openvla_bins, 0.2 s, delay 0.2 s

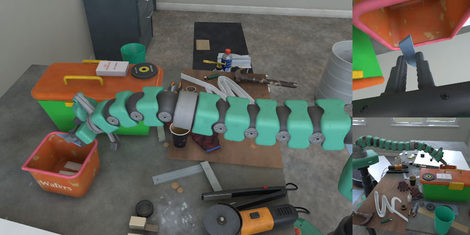R -319 56 870, -77 34 54, -22 65 -73, 16. Camera 1600, 0 -74 -67

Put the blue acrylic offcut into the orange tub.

126 133 133 128 128 128 1
